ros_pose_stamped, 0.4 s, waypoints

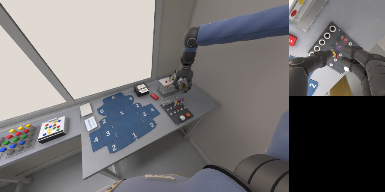R 652 -376 181, -4 -8 -100, -57 -81 9, 16, tips 0 -20 177, 15 18 178, -15 19 178. Base. Camera 136 -19 668, 70 -10 -71, -14 -99 0
pose: {position: {x: 0.6517, y: -0.3755, z: 0.1813}, orientation: {x: 0.953, y: -0.301, z: -0.008, w: 0.044}}
gripper: {position: 0.0164}
thumb: {thumb_x: 0.0000, thumb_y: -0.0204, thumb_z: 0.1766}
index: {index_x: 0.0152, index_y: 0.0184, index_z: 0.1779}
middle: {middle_x: -0.0152, middle_y: 0.0186, middle_z: 0.1782}
base: {forward: 0.0000, left: 0.0000, turn_left: 0.000}

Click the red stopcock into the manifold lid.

pose: {position: {x: 0.5883, y: -0.3422, z: 0.0821}, orientation: {x: 0.960, y: -0.273, z: -0.014, w: 0.057}}
gripper: {position: 0.0170}
thumb: {thumb_x: 0.0000, thumb_y: -0.0206, thumb_z: 0.1771}
index: {index_x: 0.0152, index_y: 0.0180, index_z: 0.1778}
middle: {middle_x: -0.0152, middle_y: 0.0187, middle_z: 0.1781}
